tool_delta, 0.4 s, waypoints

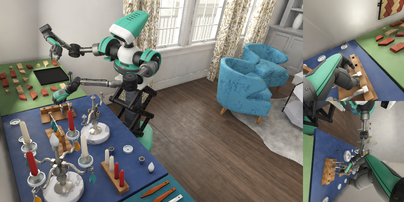R -617 572 1383, -10 77 -63, 98 -2 -18, 14, tips 15 26 124, 15 67 126, 6 43 74, -10 41 66, -21 39 59. L -544 802 1202, -20 92 35, 88 0 48, 19, tips 15 -23 124, 15 -71 125, 6 -44 74, -10 -40 66, -22 -39 59. Base. Camera 891, 5 52 85, 100 -9 0

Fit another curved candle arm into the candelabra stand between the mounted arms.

R500500500t500500500i500499500m500501500l500500500 L501501530500500501499t500500500i500501500m500500500l500500500 B500500500
